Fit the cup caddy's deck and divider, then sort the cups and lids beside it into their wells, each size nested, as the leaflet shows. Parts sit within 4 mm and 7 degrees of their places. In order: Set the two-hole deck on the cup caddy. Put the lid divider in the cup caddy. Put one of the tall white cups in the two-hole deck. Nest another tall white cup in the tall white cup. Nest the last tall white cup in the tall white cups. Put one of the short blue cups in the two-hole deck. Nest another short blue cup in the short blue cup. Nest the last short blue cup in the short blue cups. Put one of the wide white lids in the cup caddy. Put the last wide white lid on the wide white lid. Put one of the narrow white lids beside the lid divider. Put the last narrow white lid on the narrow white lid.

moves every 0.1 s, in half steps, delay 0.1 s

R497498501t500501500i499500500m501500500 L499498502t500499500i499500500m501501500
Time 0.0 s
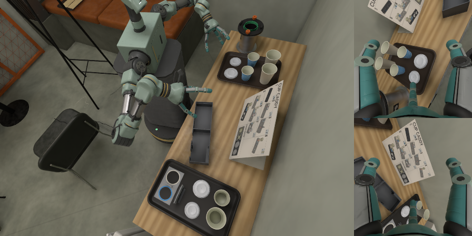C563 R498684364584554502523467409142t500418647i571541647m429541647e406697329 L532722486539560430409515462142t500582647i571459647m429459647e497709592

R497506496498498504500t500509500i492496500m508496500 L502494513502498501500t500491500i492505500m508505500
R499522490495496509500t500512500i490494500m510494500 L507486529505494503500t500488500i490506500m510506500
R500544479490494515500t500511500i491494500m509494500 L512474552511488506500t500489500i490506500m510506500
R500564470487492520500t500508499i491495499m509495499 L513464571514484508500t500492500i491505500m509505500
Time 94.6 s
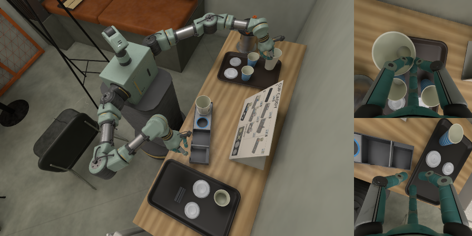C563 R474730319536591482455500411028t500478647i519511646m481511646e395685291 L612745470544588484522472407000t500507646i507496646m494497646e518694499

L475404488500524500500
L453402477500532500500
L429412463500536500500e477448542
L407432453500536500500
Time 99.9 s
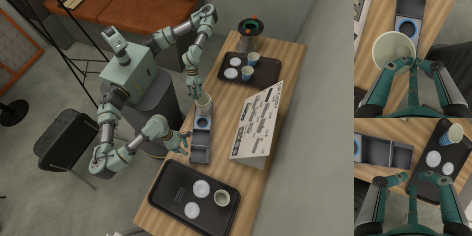C563 R474730319537591482455500411028t500478647i519511646m481511646e395685291 L492742403504590456414481453000t500507646i506496646m494497646e516677493

Lt500491495i487507492m512506493
Lt500497499i495503498m504502498
Lt500501500i501500500m499500500
L498494504t500502500i502499500m498499500
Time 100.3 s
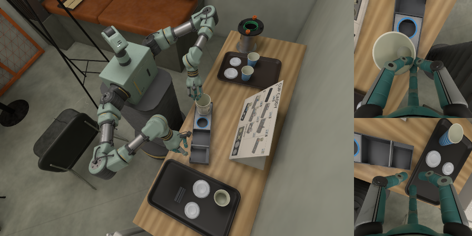C563 R474730319537591482455500411028t500478647i519511646m481511646e395685291 L492744403504590456414481453000t500507646i507496647m493497646e516678492

L499492502t500503499i503499499m497498499
L499492502t500504499i503498499m496498499
L499494502t500510500i509495499m492495500
Li508495500m492495501
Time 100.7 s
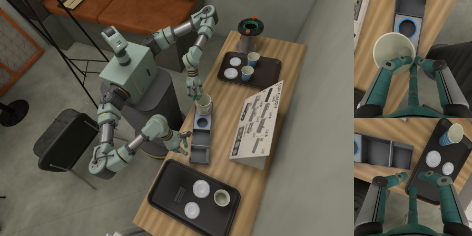C563 R474730319537591482455500411028t500478647i519511646m481511646e395685291 L492743403504590456414481453007t500511646i510494646m490495645e516678493

Lt500507501
Lm497497501
hold
hold
L497480501
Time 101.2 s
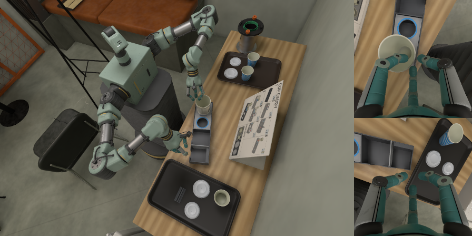C563 R474730319537591482455500411028t500478647i519511646m481511646e395685291 L492743403504590456414481453024t500520647i518490646m483490646e516677493

L499462502t500503500i502499500m497498500
L505444507501502498500
L516444513504504497500t500503500i502499500
L544464529507506492500
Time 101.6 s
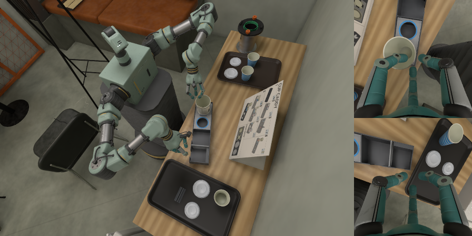C563 R474730319537591482455500411028t500478647i519511646m481511646e395685291 L493736403504590457413481454028t500522647i519489646m481489646e515674494

L569490545512510486500
L591510559517512482500
L601516565520514481500
L605516567521516479500e487496536
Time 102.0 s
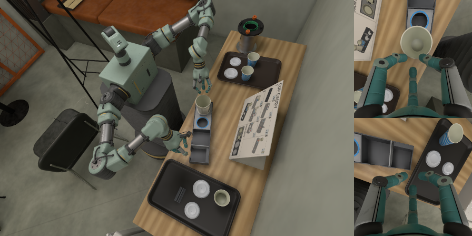C563 R474730319537591482455500411028t500478647i519511646m481511646e395685291 L509735413510593465409494459030t500523647i520489647m480488647e512672503

L606516565521516479500
L606516565521516479500
L605518567521516479500
L605518567521516479500
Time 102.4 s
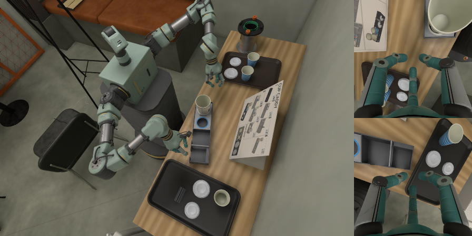C563 R474730319537591482455500411028t500478647i519511646m481511646e395685291 L529739425518595475405510469030t500523647i520489647m480488647e510672509

L605516567521516478500
L605516567520514477500
L603516566519514478500
L603518566521514479500
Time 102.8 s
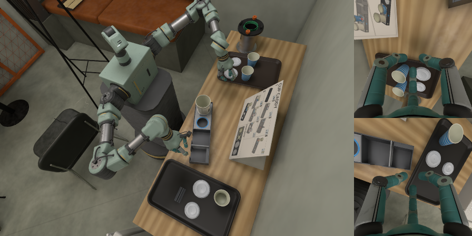C563 R474730319537591482455500411028t500478647i519511646m481511646e395685291 L546742435528595484405524479030t500523647i520489647m480488647e509673511

L602518563521516479500
L597516560518514480500
L588516555517514482500
L568524547513510484500e510530499
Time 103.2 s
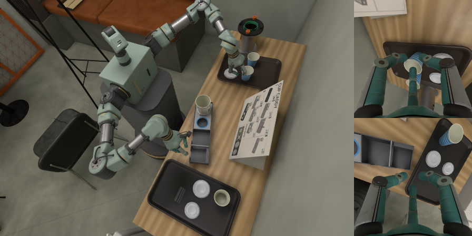C563 R474730319537591482455500411028t500478647i519511646m481511646e395685291 L565745447538592491408537492030t500523647i520489647m480488647e509675512

L546534532511508488500
L524540518
L511536506
L500524500
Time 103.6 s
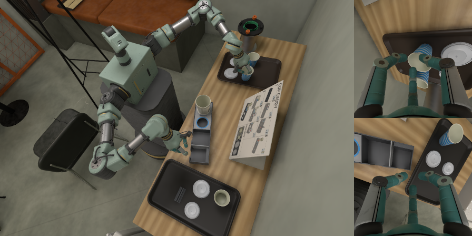C563 R474730319537591482455500411028t500478647i519511646m481511646e395685291 L574752452543590495410543498030t500523647i520489647m480488647e510680513

hold
hold
hold
hold
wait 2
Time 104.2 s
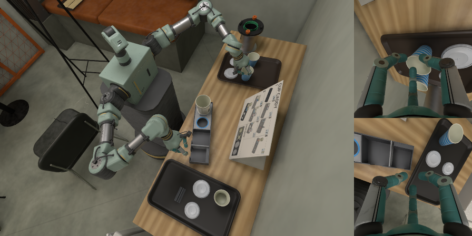C563 R474730319537591482455500411028t500478647i519511646m481511646e395685291 L574754452544590495410543498030t500523647i520489647m480488647e511682512

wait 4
L496508500
L496518500
L497528501
L497528501
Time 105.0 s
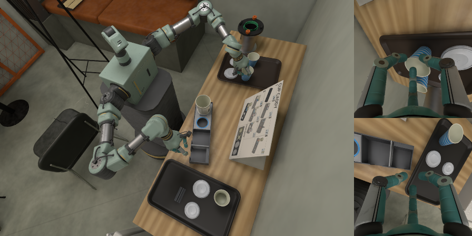C563 R474730319537591482455500411028t500478647i519511646m481511646e395685291 L574757452543590495410543498030t500523647i520489647m480488647e512683512

L497528501
L497522501
L498514499
hold
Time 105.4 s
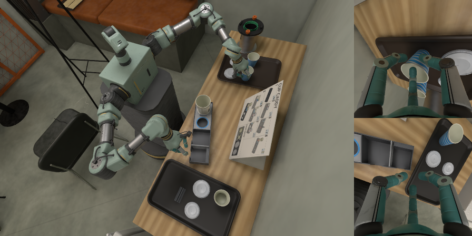C563 R474730319537591482455500411028t500478647i519511646m481511646e395685291 L574762452543590495410543498030t500523647i520489647m480488647e512685512

hold
Lt500496500i497502500m503502500
Lt500495500i496502500m504503500
Lt500495500i496502500
Lt500495500i496502500m504502500
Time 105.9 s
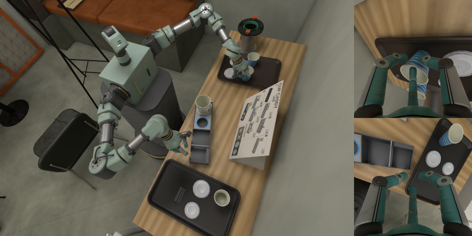C563 R474730319537591482455500411028t500478647i519511646m481511646e395685291 L574762452544590495410543498025t500520647i518490647m482490647e512686511

Lt500495500i496503500m504502500
Lt500495500i496503500m504502500
Lt500495500i496503500m504503500
Lt500495500i495502500m504503500
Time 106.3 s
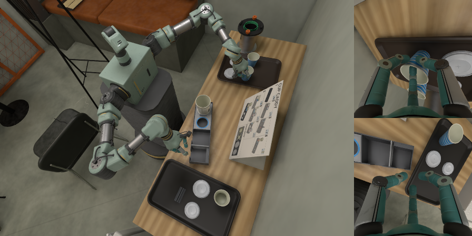C563 R474730319537591482455500411028t500478647i519511646m481511646e395685291 L574762452544590495410543498014t500514647i514492647m486492647e512686511

Lt500495500i495502500m505503500
Lt500495500i495502500m505502500
Lt500495500i495503500m505502500
Lt500495500i495503500m501500500
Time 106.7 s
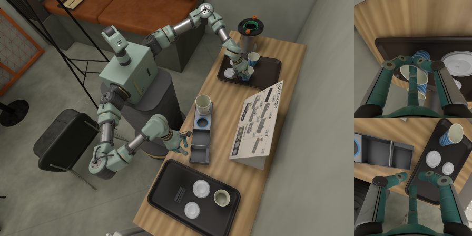C563 R474730319537591482455500411028t500478647i519511646m481511646e395685291 L574762452544590495410543498003t500509647i509495647m491495647e512686511

Lt500497498i496503497m505503497
Lt500492495i490506493m511507493
Lt500488492i485509488m517511489
Li484509489m516510489
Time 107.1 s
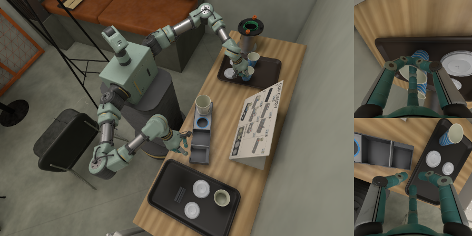C563 R474730319537591482455500411028t500478647i519511646m481511646e395685291 L574762452544590495410543498000t500506647i506496647m493495647e512686511

Li486507491m516510489
Lm515510489
Li486507490
hold
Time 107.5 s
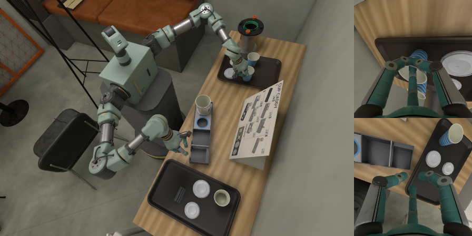C563 R474730319537591482455500411028t500478647i519511646m481511646e395685291 L574762452544590495410543498000t500505646i505498645m493496646e512686511

hold
L499484502
L499470502
L497456501
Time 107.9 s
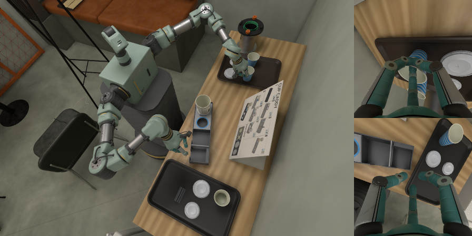C563 R474730319537591482455500411028t500478647i519511646m481511646e395685291 L574762452543590495410543498000t500506646i505498645m494496646e512686512

L496448500t500489493
L497438501
L497432501
L497430501m514509490
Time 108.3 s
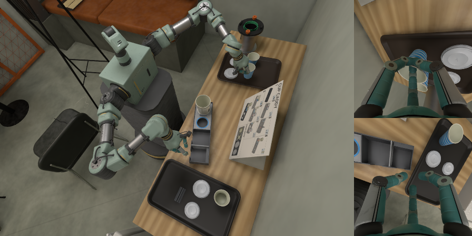C563 R474730319537591482455500411028t500478647i519511646m481511646e395685291 L574753452544590495410544498000t500506646i505498645m494496646e511682512

L497432501i486507491
L497442501t500489494
L497456501
L498474499
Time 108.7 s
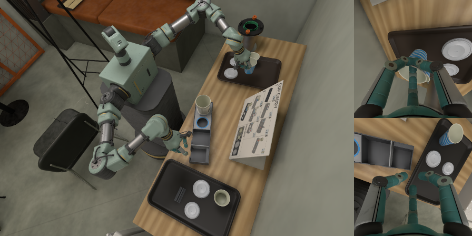C563 R474730319537591482455500411028t500478647i519511646m481511646e395685291 L574742452544590495410544498000t500506646i505498645m494496646e509676513

hold
hold
hold
hold
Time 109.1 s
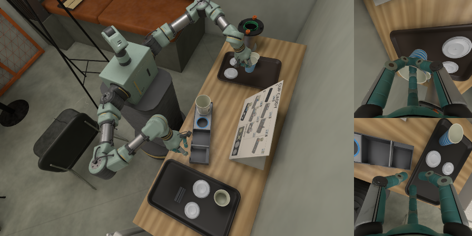C563 R474730319537591482455500411028t500478647i519511646m481511646e395685291 L574739452543590495410543498000t500506646i505498645m494496646e509675513

L486496483
L459496441502504501500
L419496387504508502500e524492431
L376496343504512502500e532496405
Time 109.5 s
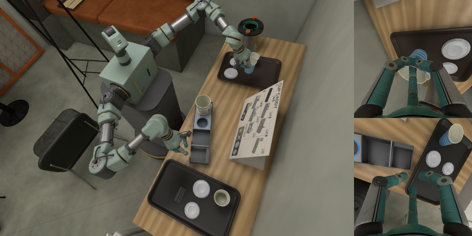C563 R474730319536591482455500411028t500478647i519511646m481511646e395685291 L570738446543590495410543500000t500506646i505499645m493496646e510673508

L346498328502514501500e533504390
L338498342498516499500e529508390
L354498379496514498500e521510404
L394498423e514510433
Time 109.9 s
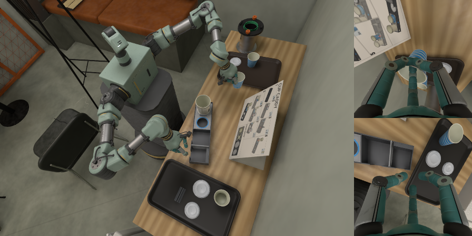C563 R474730319536591482455500411028t500478647i519511646m481511646e395685291 L547738419543590493410543507000t500506646i505499645m494496646e514673493

L444498465497504501500
hold
L497500501
hold
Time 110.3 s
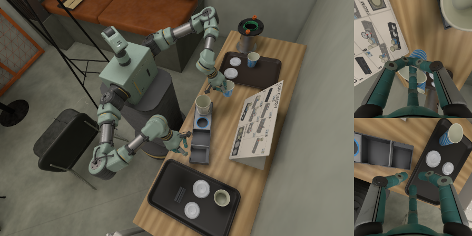C563 R474730319537591482455500411028t500478647i519511646m481511646e395685291 L533738409543590490411544510000t500506646i505498645m494496646e516674484

hold
hold
hold
hold
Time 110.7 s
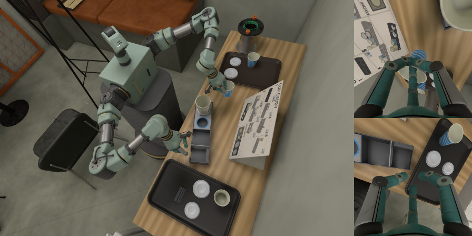C563 R474730319537591482455500411028t500478647i519511646m481511646e395685291 L533739409542590490410543510000t500506646i505498645m494496646e516674484

L500498504
hold
hold
hold
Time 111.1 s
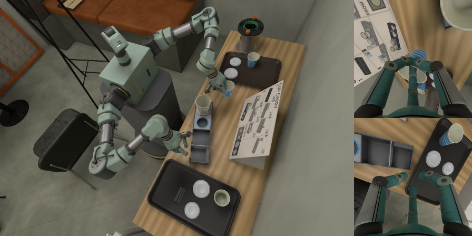C563 R474730319537591482455500411028t500478647i519511646m481511646e395685291 L533739409542590490410543510000t500506646i505498645m494496646e516674485

L496496500
L484496484500502500500
L461496458500504500500
L438498434500506500500e503500424
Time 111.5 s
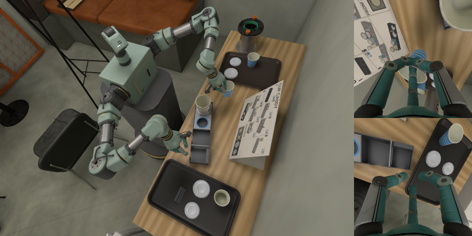C563 R474730319537591482455500411028t500478647i519511646m481511646e395685291 L532739408542590490410543510000t500506646i505498645m494496646e516674484

L432498433500506500500e502506421
L447500450e501506441
L473498478
L490498497
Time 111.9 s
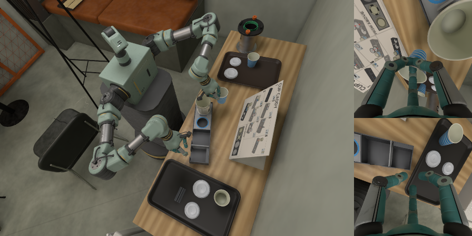C563 R474730319537591482455500411028t500478647i519511646m481511646e395685291 L522739397542590488411543513000t500506646i505499645m493496646e516674471

hold
hold
hold
L496500486500502500500
